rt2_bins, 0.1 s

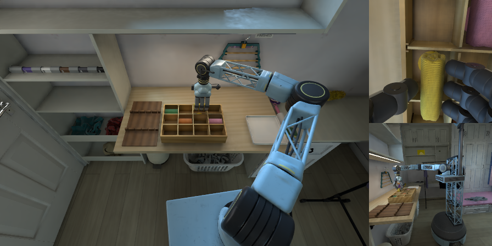R 753 -18 117, 0 1 -100, -99 14 0, 32, tips 0 -28 174, 30 27 177, 0 27 177, -30 28 177. Base. Camera 15 192 881, 62 -9 -78, -14 -99 0

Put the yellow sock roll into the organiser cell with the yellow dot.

0 128 128 126 128 128 128 226 128 128 128 128 128 128 128 128 128 128 128 128 128 128 128
